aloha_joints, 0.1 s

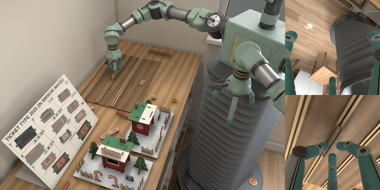R joints 46 86 -69 73 -109 80 23, 330 -673 68, 0 0 -100, -50 86 0, 20, tips 0 -18 147, 15 9 146, -16 9 146. L joints 99 27 -74 134 -112 122 -22, 310 89 317, 0 0 -100, 0 -100 0, 142, tips 0 82 147, 71 -41 147, -71 -41 147. Torso joints 397. Base. Camera 1062 436 1053, -48 -56 -67, -76 65 0
[1.734, 0.475, -1.294, 2.347, -1.949, 2.123, -0.384, 1.00, 0.000, 0.082, 0.147, 0.071, -0.041, 0.147, -0.071, -0.041, 0.147, 0.803, 1.502, -1.203, 1.279, -1.896, 1.390, 0.404, 0.14, 0.000, -0.018, 0.147, 0.015, 0.009, 0.146, -0.016, 0.009, 0.146, 0.397, 0.000, 0.000, 0.000]

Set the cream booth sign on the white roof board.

[1.734, 0.475, -1.294, 2.346, -1.949, 2.123, -0.384, 1.00, 0.000, 0.082, 0.147, 0.071, -0.041, 0.147, -0.071, -0.041, 0.147, 0.775, 1.481, -1.214, 1.256, -1.874, 1.341, 0.414, 0.09, 0.000, -0.013, 0.147, 0.012, 0.007, 0.146, -0.012, 0.007, 0.146, 0.397, 0.000, 0.000, 0.000]
